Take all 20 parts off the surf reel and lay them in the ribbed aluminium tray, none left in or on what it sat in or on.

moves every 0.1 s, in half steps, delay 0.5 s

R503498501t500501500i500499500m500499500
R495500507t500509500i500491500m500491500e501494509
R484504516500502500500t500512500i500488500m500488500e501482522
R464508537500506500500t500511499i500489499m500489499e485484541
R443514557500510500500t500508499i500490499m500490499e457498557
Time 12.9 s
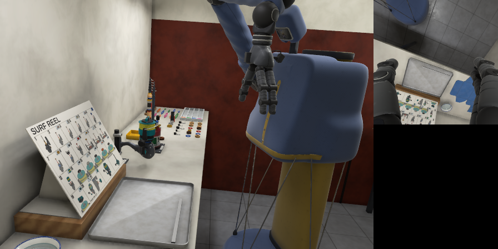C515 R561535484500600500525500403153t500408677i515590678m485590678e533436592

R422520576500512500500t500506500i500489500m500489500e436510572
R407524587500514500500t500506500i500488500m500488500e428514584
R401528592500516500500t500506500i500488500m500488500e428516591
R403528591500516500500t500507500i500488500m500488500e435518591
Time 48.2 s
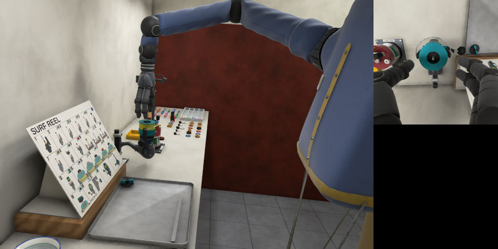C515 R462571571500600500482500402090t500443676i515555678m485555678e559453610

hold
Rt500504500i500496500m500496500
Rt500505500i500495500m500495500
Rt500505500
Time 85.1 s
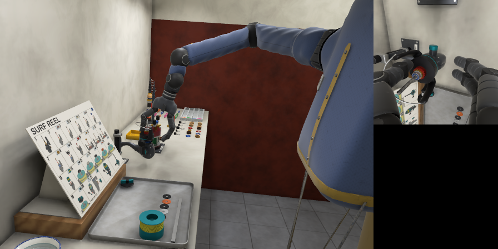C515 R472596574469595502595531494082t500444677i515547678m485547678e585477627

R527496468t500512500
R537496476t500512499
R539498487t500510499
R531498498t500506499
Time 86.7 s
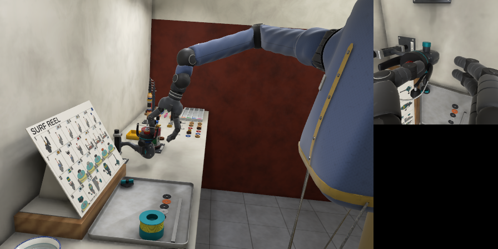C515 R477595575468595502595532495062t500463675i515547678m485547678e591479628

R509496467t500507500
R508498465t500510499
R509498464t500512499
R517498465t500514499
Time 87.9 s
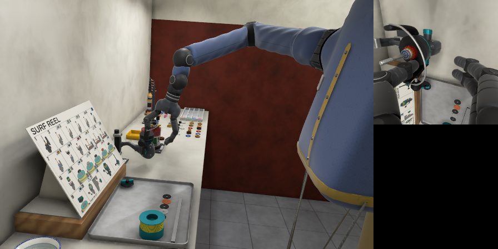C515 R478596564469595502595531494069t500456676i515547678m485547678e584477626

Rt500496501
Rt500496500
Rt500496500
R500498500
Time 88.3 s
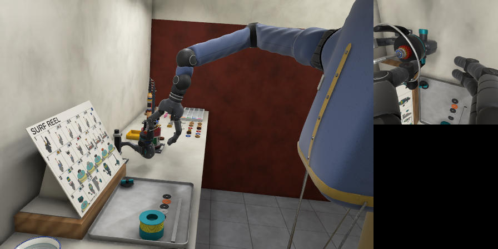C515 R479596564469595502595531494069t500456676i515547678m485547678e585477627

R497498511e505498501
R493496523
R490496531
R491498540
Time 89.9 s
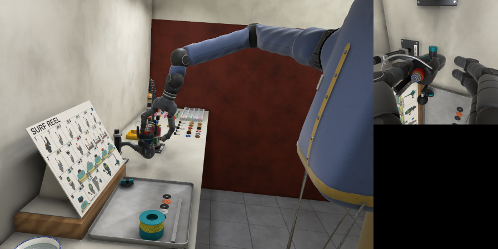C515 R472596575470595502595530494085t500440677i515547678m485547678e585477627

R527498470t500515499
R530500480t500515499
R532500491t500511499
R527498498t500504500
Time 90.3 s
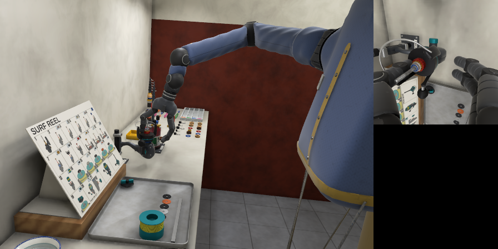C515 R472595569469595502595531494084t500441677i515547678m485547678e582476626

R512498512t500501500
R497498523t500499500
R490498531t500497500
R490500534t500495501e511500503
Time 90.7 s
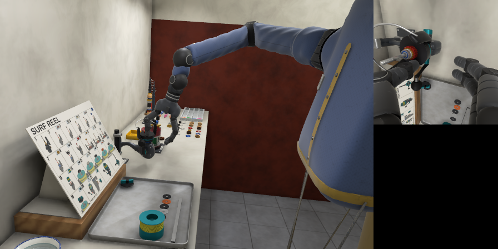C515 R478596564469595502595531494069t500456676i515547678m485547678e584477626

R487502538t500490502
R483502535t500486502
R476502530t500482502
R473502518t500479502
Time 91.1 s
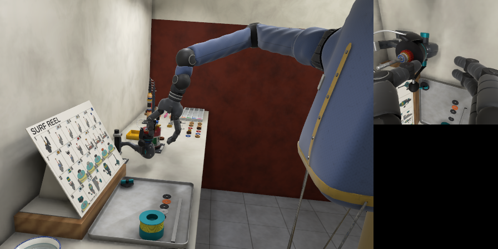C515 R478595568469595502595531495064t500461675i515547678m485547678e587478627

R473500502t500480502
R481496491t500489500
R492494479t500498500
R503496473t500506500
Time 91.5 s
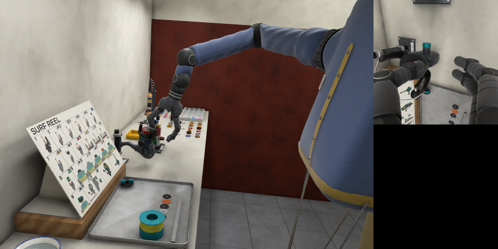C515 R477595576468595502595532494064t500461675i515547678m485547678e590478628

R507498468t500509500
R505498465t500509500
R511498463t500511499e485494495
R519496466t500513499
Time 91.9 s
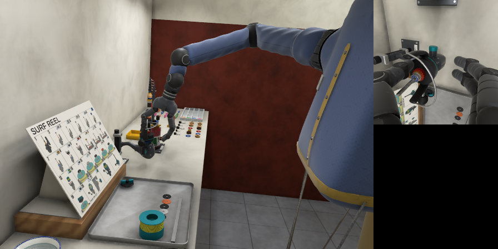C515 R472596575470595502595531494084t500441677i515547678m485547678e585477627

R526496473t500514499
R529498483t500513499
R530498492t500508500
R524500498
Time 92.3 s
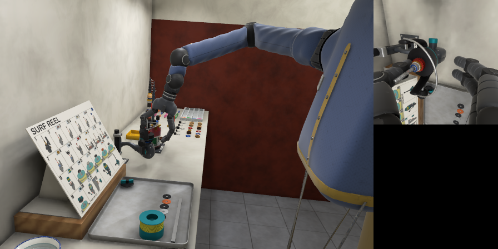C515 R472596568469595502595531494083t500442677i515547678m485547678e582476626

R511498510t500500501
R497498523t500498500
R492498530t500497500
R491500533t500495501
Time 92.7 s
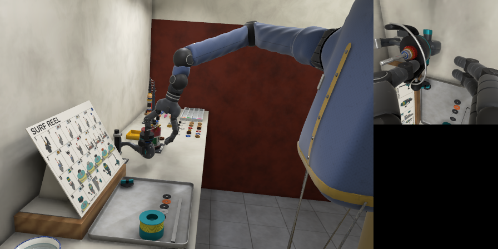C515 R478595565469595502595531494069t500456676i515547678m485547678e584476626

R489500537t500490502
R483502535t500486502
R477502528t500483502
R472502516t500479502e483492494
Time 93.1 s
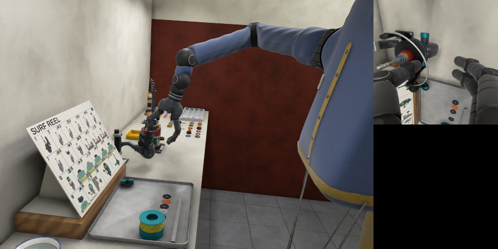C515 R478595568469595502595531495064t500461675i515547678m485547678e587477627

R471500503t500480502
R478496490t500487500
R492494479t500499500
R503496473t500507500
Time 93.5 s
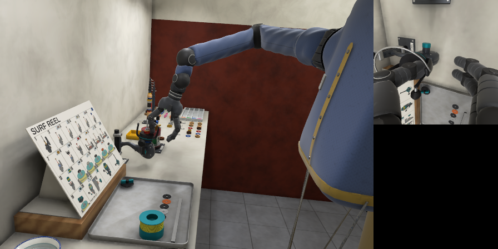C515 R477595576468595502595532494064t500461675i515547678m485547678e590479628

R507496468t500509500
R506498466t500509500
R512498465t500511499
R518498467t500513499
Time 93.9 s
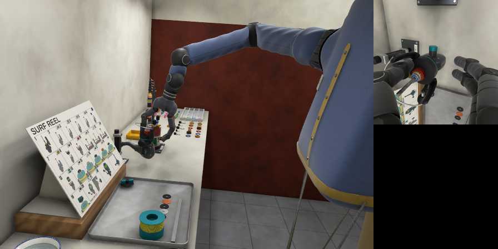C515 R472596575469595502595531494084t500441677i515547678m485547678e585477627

R514498473t500514499
R505498481t500513499
R492498491
R484496496
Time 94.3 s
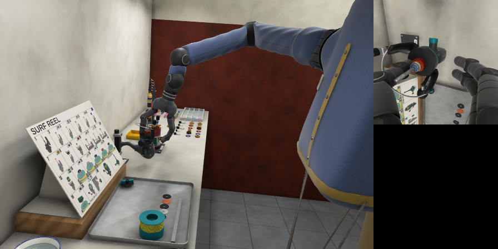C515 R472596568469595502595531494083t500442677i515547678m485547678e582476626

Rt500500501
Rt500498501
Rt500497501
R502496499t500496500
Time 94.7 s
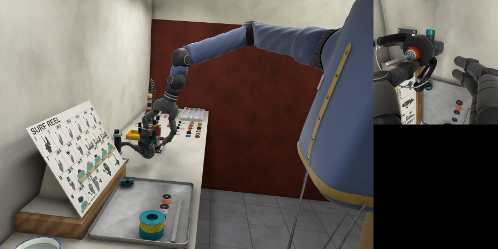C515 R473596564469595502595531494069t500457676i515547678m485547678e580476625

Rt500495500
hold
hold
hold
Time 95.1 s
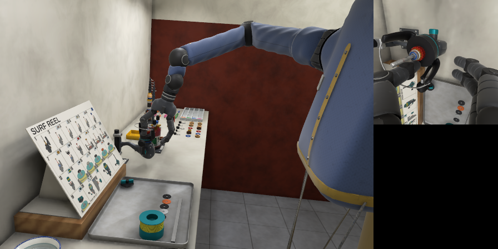C515 R472596564469595502595531494069t500456676i515547678m485547678e579476625

R500482493
R499464491e498484497
R499438491e506474499
R500422496502502499500t500496500i500504500m500504500e509472499
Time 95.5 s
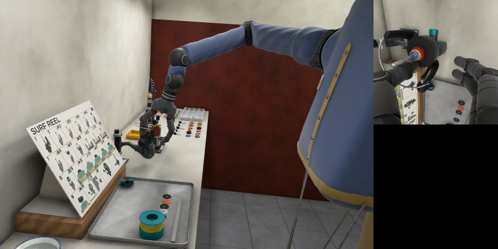C515 R472596564469595502595531494074t500451676i515547678m485547678e579476625

R496420500500512496500t500487500i500513500m500513500e496468493
R490430506498524489500t500480500i500520500m500520500
R480454514495544480500t500482500i500519500m500519500
R471476522494562474500t500489500
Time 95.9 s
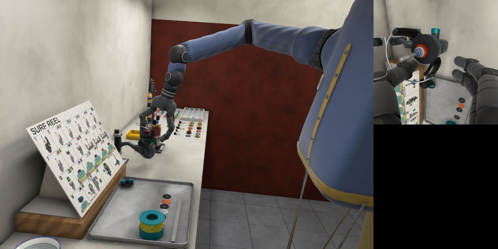C515 R471589564469595502595531494074t500451676i515547678m485547678e579473624

R467488524492572470500m500505500e417476458
R469488523488570472500e426472457
R476488519488556479500e450470466
R486490515492538486500e469484479
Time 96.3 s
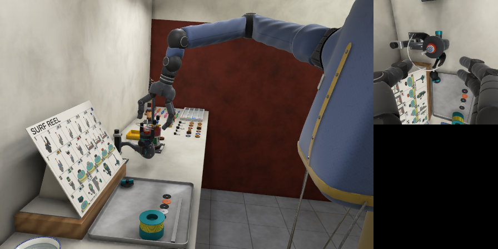C515 R469575565476597504594524477111t500433677i515566679m485566678e575466621

R495494507496520493500e482498489
hold
hold
hold
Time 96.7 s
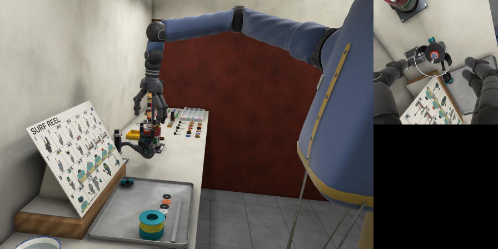C515 R463574570497600502576503435120t500429677i515571678m485571678e561460613

hold
hold
R503508498500508500500
R505520497501514502500
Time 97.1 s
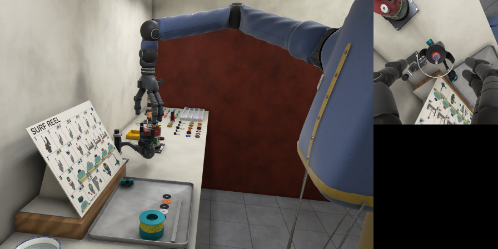C515 R462573572501600500570499428120t500428677i515571678m485571678e559459612

R503540498501514502500
R503554498500512500500
R503560498
R502556496e488528500
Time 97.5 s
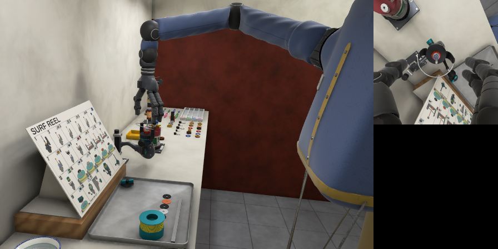C515 R462574571501600500569500427120t500428677i515571678m485571678e559459612

R502542499e490522499
R502526499e496514500
R503512498
hold
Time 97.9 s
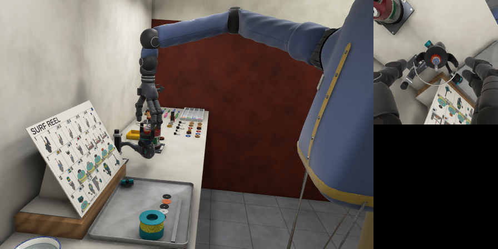C515 R463585572501600500562500422120t500428677i515571678m485571678e557465613

hold
Rt500505500i500497500m500496500
Rt500513500i500489500m500488500
Ri500489500
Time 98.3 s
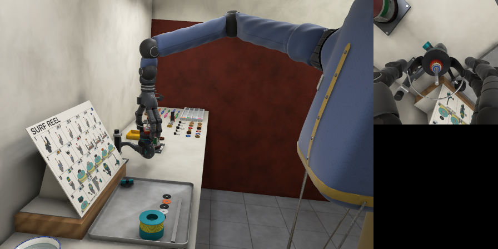C515 R463592572500600500562500422120t500428677i515571678m485571678e556467612

Ri500489500m500488500
Rt500501500i500489500m500488500
Rt500493500i500499500m500499500
Rt500502501i500497500m500497500
Rt500513500i500492500m500493500
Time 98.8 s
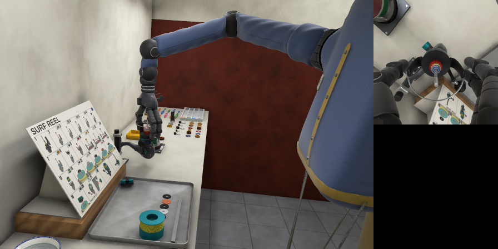C515 R463592572500600500562500422105t500437677i515564678m485563678e556468612

Rt500518500i500487500m500487500
Ri500486499m500487499
Rt500519498i500479498m500480498
hold
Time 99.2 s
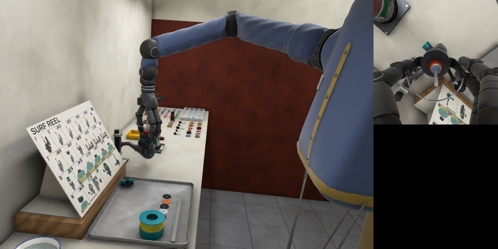C515 R463592572500600500562500422098t500436677i515557678m485555678e556468612

Rt500520498
Rt500520499
R501490497
R501486497
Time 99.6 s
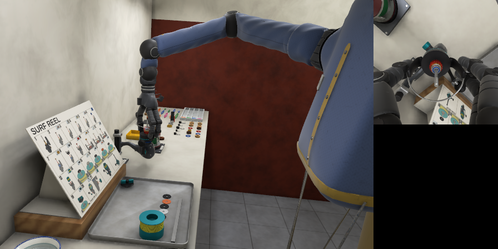C515 R463592572500600500562500422092t500441677i515556678m485554678e556468612

R501482497
R502484499
R502488499
hold
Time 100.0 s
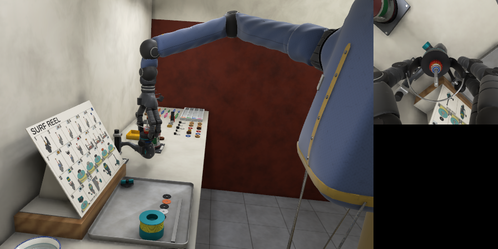C515 R463592572500600500562500422091t500441676i515555678m485553678e556467612

hold
hold
R501482497
R501468497
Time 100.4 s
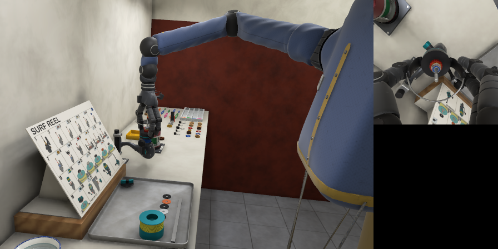C515 R463590572500600500562500422091t500441676i515555678m485553678e557467613

R502456496
R503452498
R502438496
R501426497e507470496
R502422496e506466494
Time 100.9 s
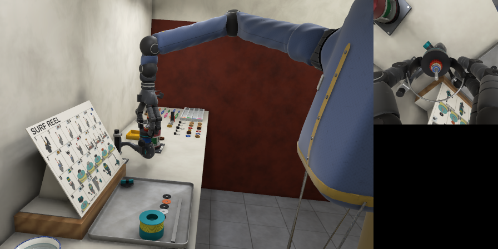C515 R463587572500600500562500422091t500441676i515555678m485553678e557465613

R501424495e506452490
R504430486500496500500e502444483
R505442474500492500500e500454484
R514472448502482499500
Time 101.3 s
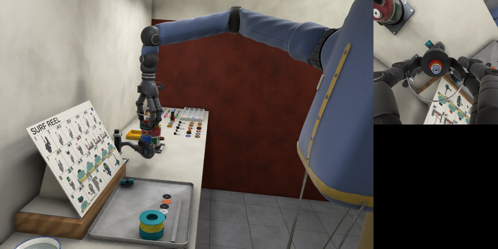C515 R463575572500600500562500422091t500441676i515555678m485553678e560460613

R521504421502474499500
R525534395500464500500
R526552383500458500500e457512479
R529568383499454498500e447518473
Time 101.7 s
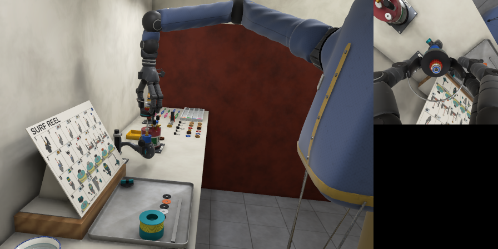C515 R463561569500600500564500423091t500441676i515555678m485553678e561450610

R529578388499454498500e442526472
R527584392497454499500e438536469
R526588394498454501500e436538466
R528588393498454501500e432540459
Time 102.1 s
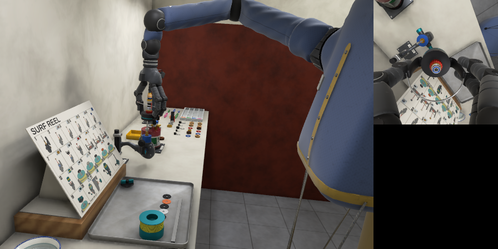C515 R468567550500600501581501441091t500441676i515555678m485553678e555450606

R528582393498456501500e432546454
R525572400498460501500e437558460
R522562415498466501500
R517542437497476499500
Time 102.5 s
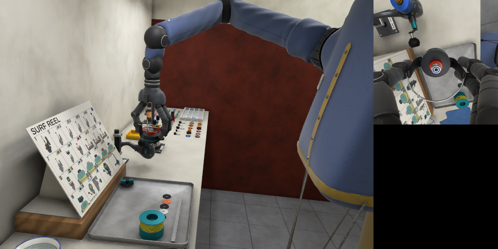C515 R473585527500600501596500471091t500441676i515555678m485553678e541455598

R512526461497484499500
R506508483
hold
hold
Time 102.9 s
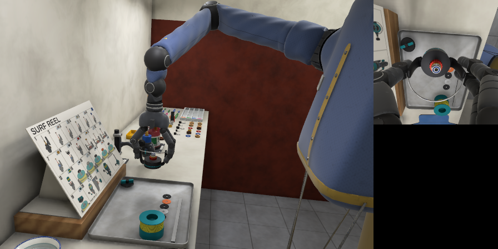C515 R478601507500600501600500500091t500441676i515555678m485553678e527464588

R501498497
hold
hold
R502510499498500501500
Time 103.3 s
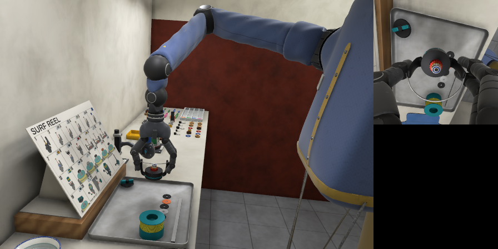C515 R480605502500600500600500507091t500441676i515555678m485553678e523467586

R503528501496500500500
R502552503491500501500
R499562503488500500500e512552525
R501556502483500498500e525552534
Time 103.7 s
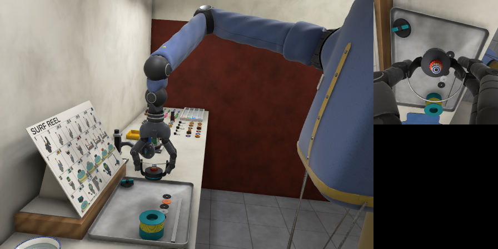C515 R479605502500600500600500507091t500441676i515555678m485553678e523467586

R502538496478500499500e536548542
R503520489477500500500e539540542
R503504477477500500500
R503498470481500499500
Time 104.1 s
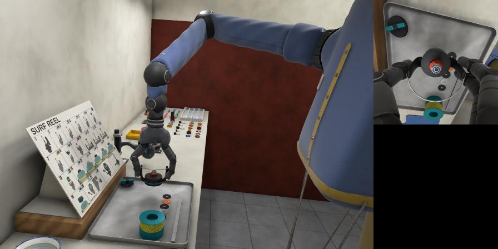C515 R479615502501600494600500507091t500441676i515555678m485553678e525475589

R505498465484500500500
R502494464487500501500
R504494467488500500500
R504496467487500498500
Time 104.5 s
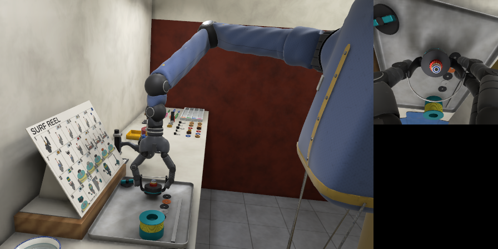C515 R479621500502598479600500508091t500441676i515555678m485553678e531482596

R506498466487500498500
R503496466488500500500
R503494466488500500500
R503496466488500500500e502514503
